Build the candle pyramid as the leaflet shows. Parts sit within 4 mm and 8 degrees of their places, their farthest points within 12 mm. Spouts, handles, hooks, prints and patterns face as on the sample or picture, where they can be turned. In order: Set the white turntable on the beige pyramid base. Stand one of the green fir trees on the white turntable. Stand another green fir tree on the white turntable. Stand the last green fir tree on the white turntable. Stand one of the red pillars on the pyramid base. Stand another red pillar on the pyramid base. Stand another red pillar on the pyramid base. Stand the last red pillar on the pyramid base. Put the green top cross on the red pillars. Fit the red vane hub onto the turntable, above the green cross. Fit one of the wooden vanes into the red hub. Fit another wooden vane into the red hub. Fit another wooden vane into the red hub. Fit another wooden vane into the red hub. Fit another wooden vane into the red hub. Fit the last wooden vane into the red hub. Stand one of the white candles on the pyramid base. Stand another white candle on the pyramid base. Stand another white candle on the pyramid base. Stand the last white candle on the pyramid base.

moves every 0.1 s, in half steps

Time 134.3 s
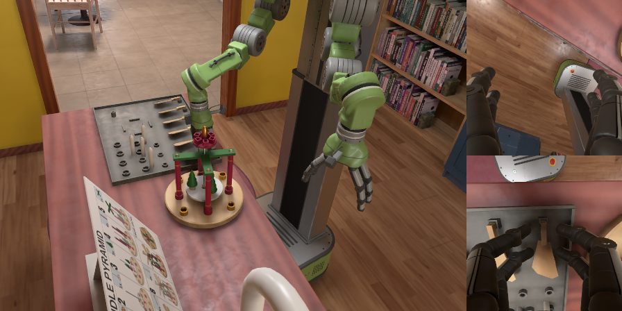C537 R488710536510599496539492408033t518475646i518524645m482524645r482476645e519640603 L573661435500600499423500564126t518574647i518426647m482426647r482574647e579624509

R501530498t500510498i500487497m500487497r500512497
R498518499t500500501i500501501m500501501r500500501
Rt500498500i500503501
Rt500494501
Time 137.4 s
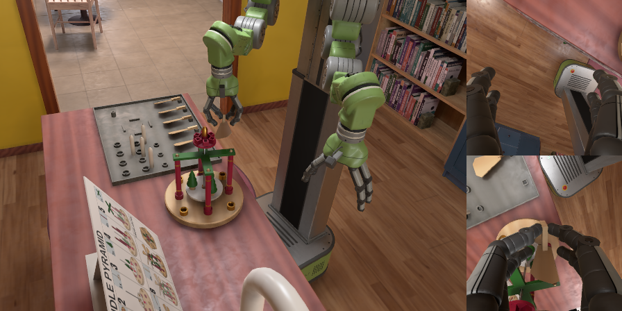C537 R504665514506600503599494510003t519492647i518511648m482526647r482474647e517627586 L573661435500600499423500564126t518574647i518426647m482426647r482574647e579624509

R521422411500414500500
R521424411498416499500
R516430414498418499500
R508444417498422499500
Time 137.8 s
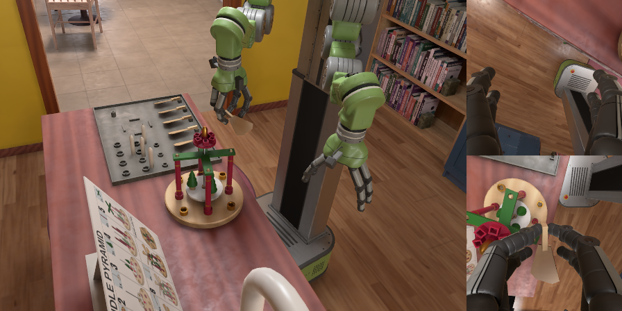C537 R508650495503600506576494565003t519492647i518511648m482526647r482474647e516613567 L573661435500600499423500564126t518574647i518426647m482426647r482574647e579624509

R492474423498428499500
R475504429498438499500
R468520442498450499500
R469522453498460499500
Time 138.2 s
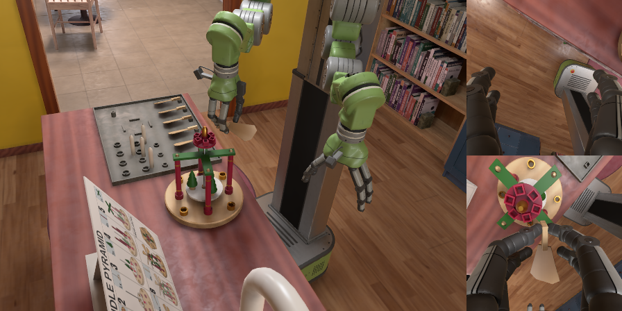C537 R504649481501600508542492590003t519492647i518511648m482526647r482474647e514610551 L573661435500600499423500564126t518574647i518426647m482426647r482574647e579624509

R474520468498470499500
R480516479498480499500
R489510491
R494506498497498501500
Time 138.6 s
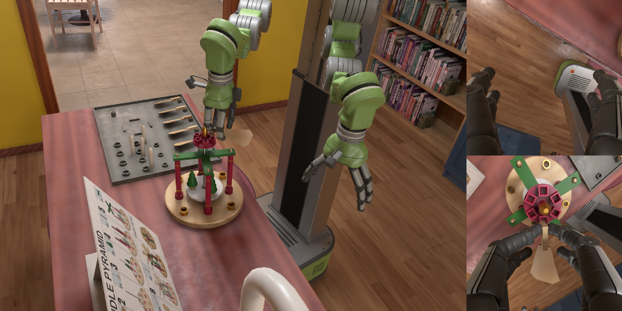C537 R501651477500600508531493595003t519492647i518511648m482526647r482474647e512611546 L573661435500600499423500564126t518574647i518426647m482426647r482574647e579624509

hold
Re519454501
Re517450500
Re517450500
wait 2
